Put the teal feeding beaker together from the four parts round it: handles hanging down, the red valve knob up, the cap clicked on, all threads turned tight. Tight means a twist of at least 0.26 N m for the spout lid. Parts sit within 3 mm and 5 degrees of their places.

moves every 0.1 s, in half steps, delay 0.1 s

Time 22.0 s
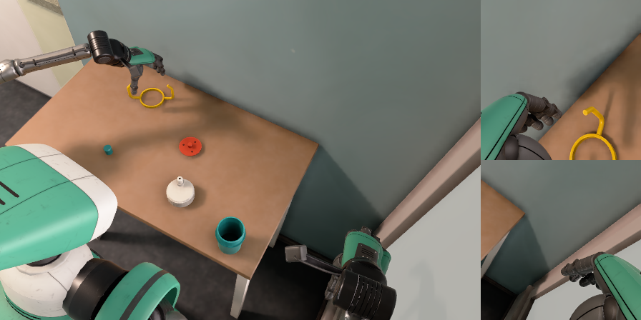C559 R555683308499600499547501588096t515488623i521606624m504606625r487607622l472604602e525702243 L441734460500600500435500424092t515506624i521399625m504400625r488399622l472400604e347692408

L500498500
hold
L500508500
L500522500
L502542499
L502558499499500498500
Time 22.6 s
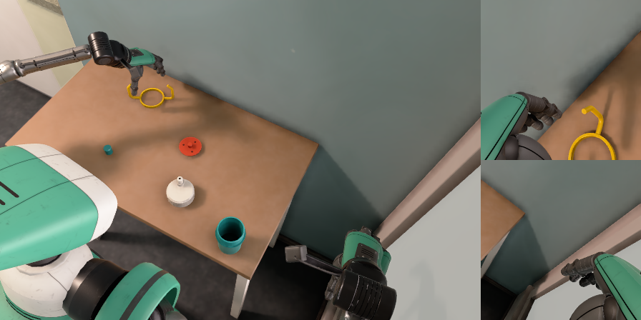C559 R555683308499600499547501588096t515488623i521606624m504606625r487607622l472604602e525702243 L441737460500600500435500424092t515506624i521399625m504400625r488399622l472400604e347694408

L500566500
L500560500e498514501
L500548500
L500532500
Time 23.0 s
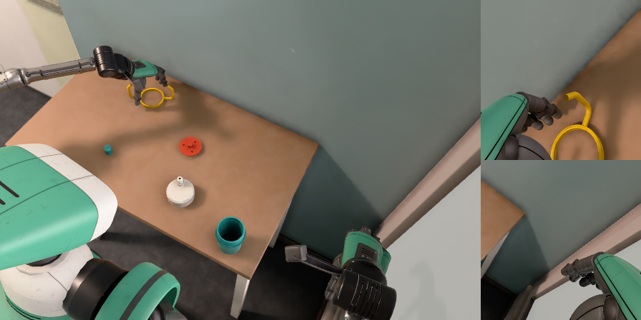C559 R555683308499600499547501588096t515488623i521606624m504606625r487607622l472604602e525702243 L441748460500600499435500424092t515506624i521399625m504400625r488399622l472400604e347697408

L499520498t500495500i500507500m500506500r500506500l500501501
Lt500489500i500512500m500511500r500511500l500506503
Lt500489500i500512500m500513500r500512500l501507503
Lt500498500i500501500m500502500r500505500l501507503
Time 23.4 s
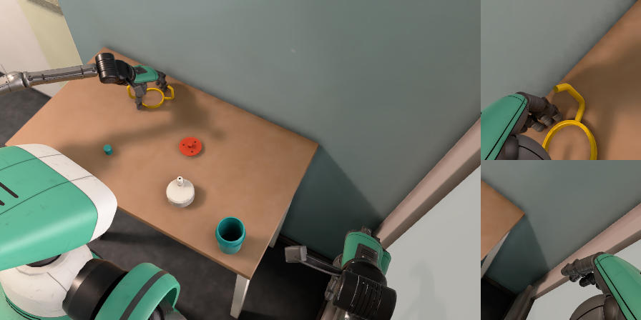C559 R555683308499600500547501588096t515488623i521606624m504606625r487607622l472604602e524702242 L442752460501600500435501424080t515501624i521408625m504405625r488407622l472403606e347698408

Lt500491500i500503500m500503500r500503500l500506502
L500506500t500489501i500504501r500503500l500505502
Lt500488500i500506500m500503500r500502500l500502501
Li500506500r500503500l500503500
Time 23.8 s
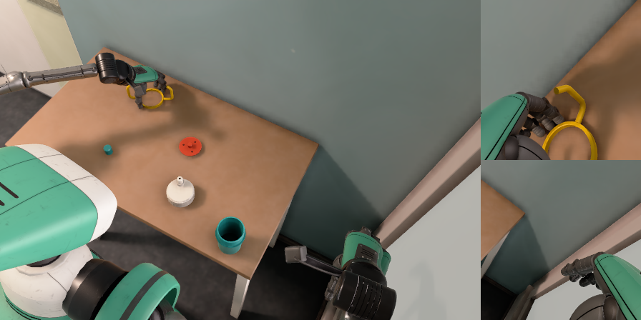C559 R555683308499600500547501588096t515488623i521606624m504606625r487607622l472604602e524702242 L441752460500600500435500424074t515498624i521410625m504408625r488412622l472410609e347698409

Lt501490500
R498500504501500502500t500505501i500495501m500495500r500495500l500497502 L498500501497498499500i500507500m500503500r500503500l500503500
R496500508504500502500 L498488501492498498500
R492502513507498503500i500495501m500495500r500495500l500497502e498506497 L505476497484496499500
